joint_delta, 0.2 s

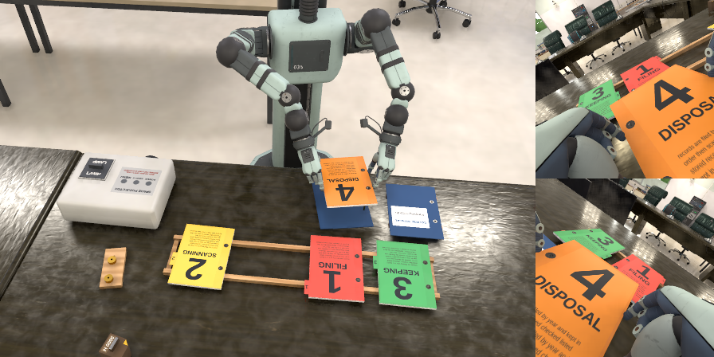R joints 118 17 55 88 37 4 -6, 615 -25 105, 1 35 -94, 100 -4 0, 35, tips 8 7 105, 10 73 105, 5 37 61, -8 34 54. L joints 133 -11 -18 91 -35 2 24, 617 129 105, 0 -36 -93, -100 1 -1, 35, tips 8 -8 105, 10 -74 105, 5 -37 61, -8 -34 55. Torso joints 593. Base. Camera 1658 -277 1170, -71 6 -71, 8 100 0

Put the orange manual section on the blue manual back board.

R481492495496480511495498t505501500i502496500m500500500r500500500 L474502509493499520493498t504499500i502503501m500500500r500500500 B500500500
